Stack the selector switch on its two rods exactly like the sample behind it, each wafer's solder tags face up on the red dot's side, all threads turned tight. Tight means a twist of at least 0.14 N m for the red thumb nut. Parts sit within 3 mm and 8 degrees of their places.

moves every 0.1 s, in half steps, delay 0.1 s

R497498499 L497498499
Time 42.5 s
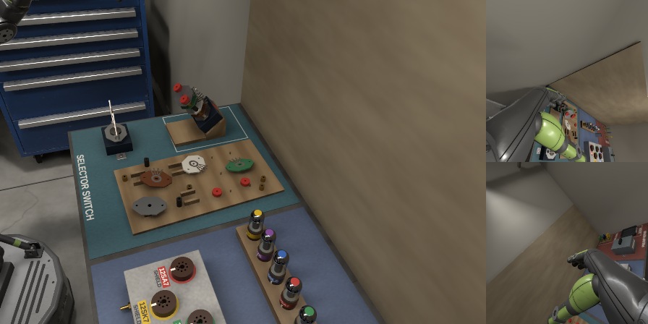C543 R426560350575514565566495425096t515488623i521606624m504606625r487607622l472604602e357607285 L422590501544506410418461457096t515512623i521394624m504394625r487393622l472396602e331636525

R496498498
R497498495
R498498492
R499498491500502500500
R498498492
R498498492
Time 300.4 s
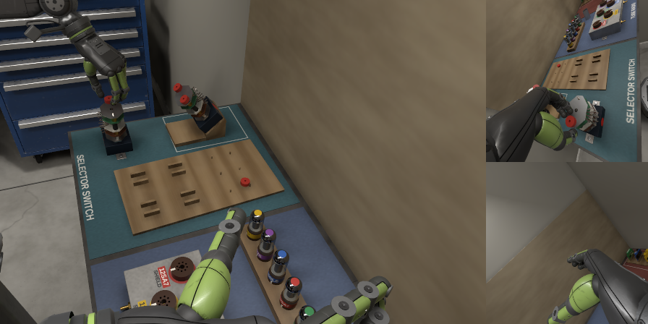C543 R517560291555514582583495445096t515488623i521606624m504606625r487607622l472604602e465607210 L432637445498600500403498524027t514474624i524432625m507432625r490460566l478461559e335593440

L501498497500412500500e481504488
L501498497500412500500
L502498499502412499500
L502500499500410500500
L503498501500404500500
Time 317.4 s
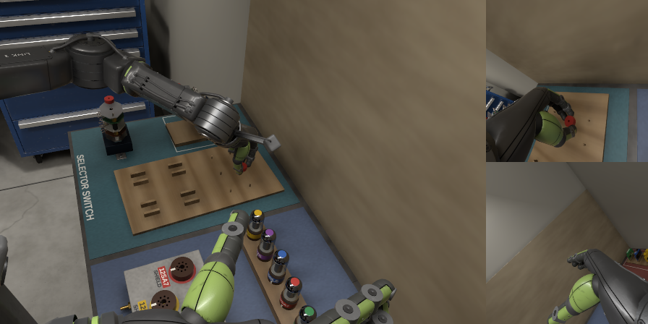C543 R517560291555514582583495445096t515488623i521606624m504606625r487607622l472604602e465607210 L511648410507600503461506408015t516468624i524438625m506438625r490460559l479460554e431599426

L399438530510478462500t500489497i499504499l500499498
L392450530511478461500t500488496i499505498m499507497r500499498l500499498
L390462531507476473500t500487496
L393468532503476486500t501487496r499499499e437492538
L394472534500476496500r499498499e441464533
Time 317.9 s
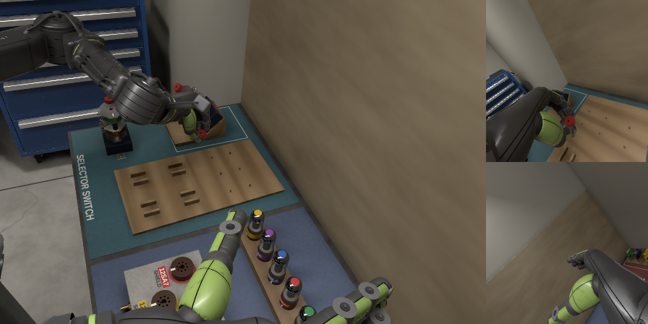C543 R517560291555514582583495445096t515488623i521606624m504606625r487607622l472604602e465607210 L484635418532593515484521403014t515468624i524439625m506438625r490458556l478458551e411598441

L392476535498476504500e440448532
Re501500502 L391480536492474514500e437436527
L392486537487474522500e435432520
L394490538481474530500e430442516
L401496537475476536500e428458513
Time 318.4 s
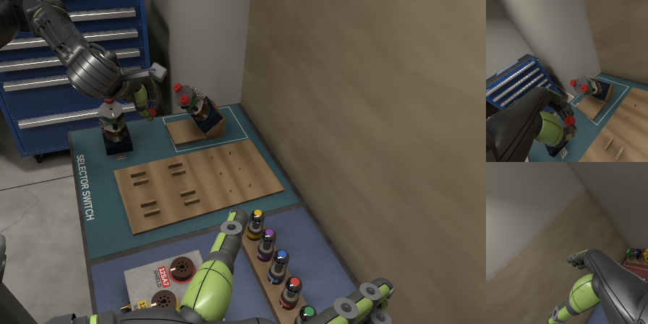C543 R517560291555514582583495445096t515488623i521606624m504606625r487607622l472604602e465607210 L455630427516598513505512401014t515467624i524439625m506439625r490457556l478458551e393582448

L414502531476480531500e435472509
L431508525484484519500e445480505
L454516516492490510500t500490497i499504499e463488501
L475518508498494504500t500492498i499503500m500505498
L490510503
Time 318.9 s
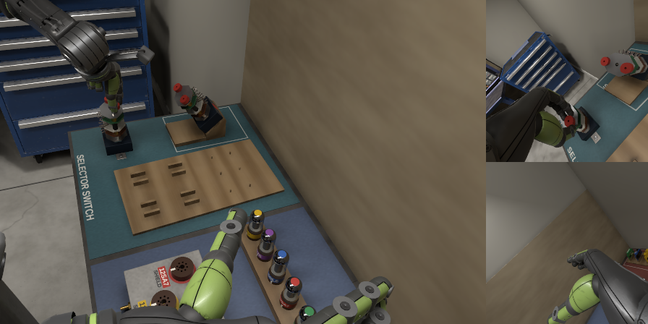C543 R517560291555514582583495445096t515488623i521606624m504606625r487607622l472604602e465607210 L438633432500600501516501401014t515468624i523438625m506438625r490457556l478458551e380578450

hold
hold
L497498499
hold
L496502500502500499500
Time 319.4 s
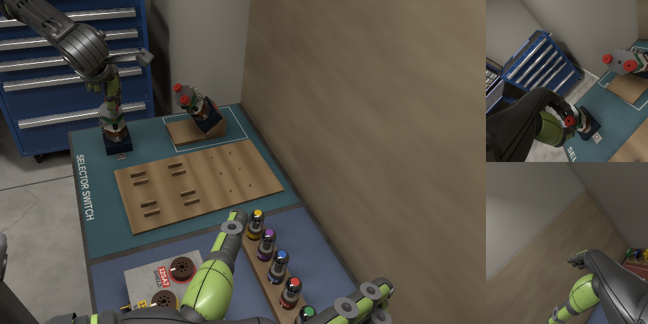C543 R517560291555514582583495445096t515488623i521606624m504606625r487607622l472604602e465607210 L438634433500600501517501401015t515468624i523438625m506438625r490457556l478458551e380578450

L494508501502502496500
L492508502
L494506501501500497500
L496504500
L496504500
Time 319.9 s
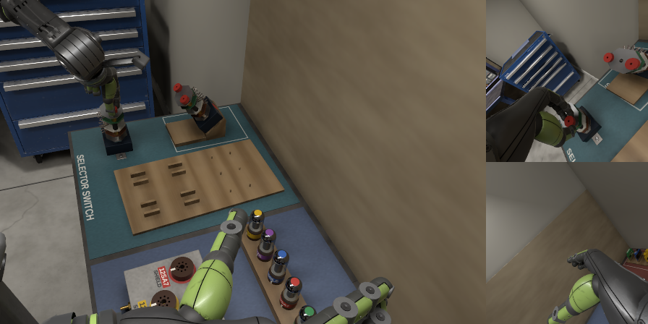C543 R517560291555514582583495445096t515488623i521606624m504606625r487607622l472604602e465607210 L437636433502600502516502401015t515468624i523438625m506439625r490457556l478458551e378579450

L497504502
L498504501
L497504499
L497504499
hold
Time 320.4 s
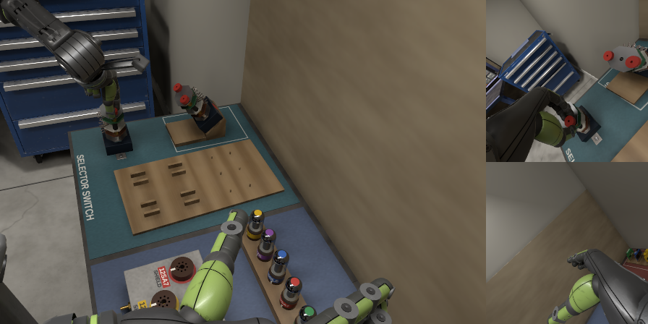C543 R517560291555514582583495445096t515488623i521606624m504606625r487607622l472604602e465607210 L437637433502600502516502401015t515468624i523438625m506439625r490457556l478458551e378580450

Lt500490497i500504498
Lt500488497i500505498m500505498
Lt500487496i499505498m500506498
L498500501498504501500
L498500501498522504500
L498498501499548505500i499506498
L497500499498578504500
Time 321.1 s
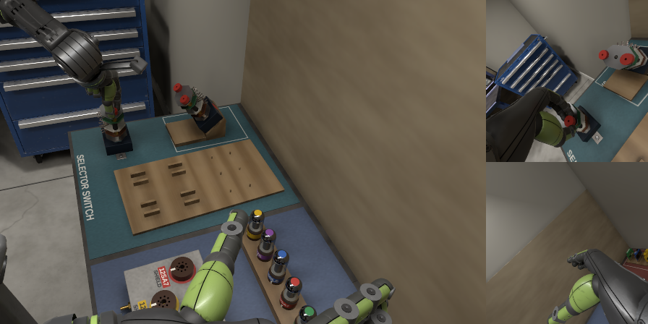C543 R517560291555514582583495445096t515488623i521606624m504606625r487607622l472604602e465607210 L437637433500600501499501400014t515468624i523439625m506439625r490457556l478458551e374581450

L497500499498600501500
L496500500499608498500i499505499
L496500500499606498500
L497500499500600500500
L497500499499594498500
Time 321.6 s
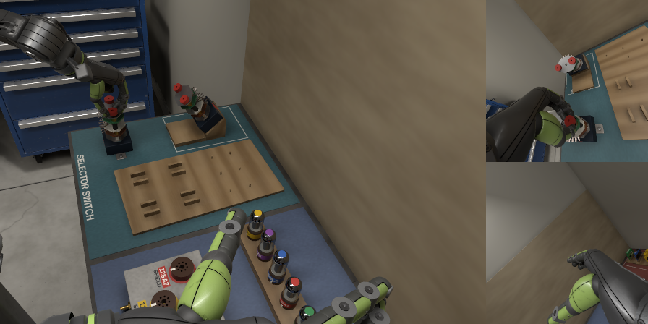C543 R517560291555514582583495445096t515488623i521606624m504606625r487607622l472604602e465607210 L437637433498600500419499441014t516467624i523438625m506439625r490457556l478458551e345591445

L498500501499590498500e447526474
L498500501499590498500
L498500501499588498500t499489497i499506498
L498500501497588499500
L498500501498590501500
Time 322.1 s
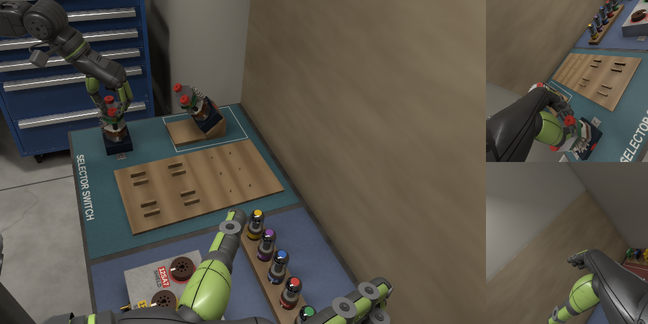C543 R517560291555514582583495445096t515488623i521606624m504606625r487607622l472604602e465607210 L437638433499600500402499520014t515467624i523438625m506439625r490457556l478458551e339594442

L498500501498592501500
L498500501498602501500t499490497
L498500501498610501500
L500500500500614500500e596460524
L500500500500614500500
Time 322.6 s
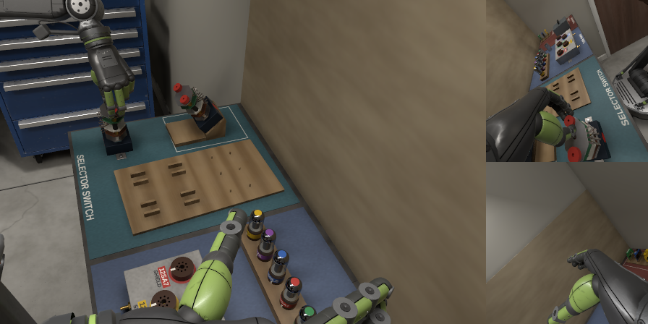C543 R517560291555514582583495445096t515488623i521606624m504606625r487607622l472604602e465607210 L436638433498600501459499591014t515467624i523438625m506439625r490457556l478458551e357587448

L498498501500614500500
L497500499499614503500e605470504
L499500498501614502500
L500498500500606500500
L497498499500586500500
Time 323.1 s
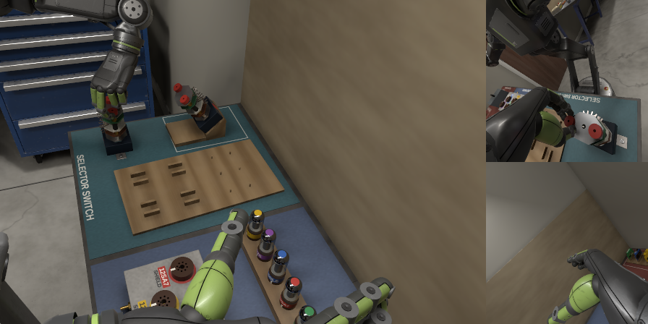C543 R517560291555514582583495445096t515488623i521606624m504606625r487607622l472604602e465607210 L437638434498600501557500582014t515468624i523439625m506439625r490457556l478458551e382580450

L497500499501560502500e538488493
L497498499501530502500
hold
hold
Lt500492498i500503499m500504499
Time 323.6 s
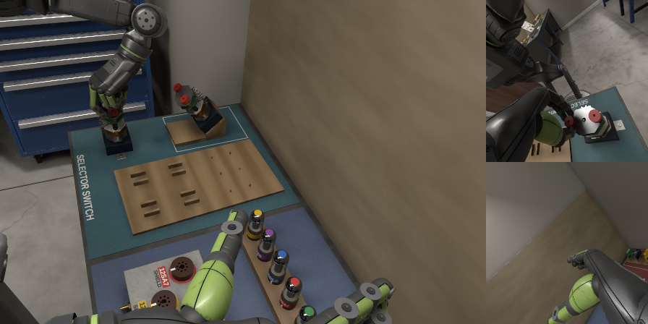C543 R517560291555514582583495445096t515488623i521606624m504606625r487607622l472604602e465607210 L436637434498600501577501563014t515468624i523439625m506439625r490457556l478458551e387578449

L498498501499496498500t500498500i500501500m500501500
L498496501500478500500t500501500i500498500m500498500
L497494499502456499500t500503500i500496500m500496500
L497494499502430499500t500506500i500494500m500494500r500501501l500500501
L497494499500410500500m500495500r500502504l501502503e436510506
L497496499499400498500l500501503
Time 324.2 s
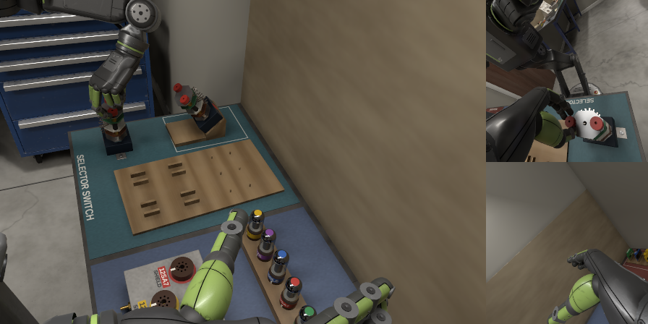C543 R517560291555514582583495445096t515488623i521606624m504606625r487607622l472604602e465607210 L436637434498600502547500588025t514473625i524434625m506434626r490458556l478458552e378580450

L497498499501398497500t501501500m501499500r500501506l501502505
L496498498500396500500r500501505l500501503
L496498498500398500500r500501504l500500503
L499496498500398500500r500500502l500500502
L499496498500398500500r500500502
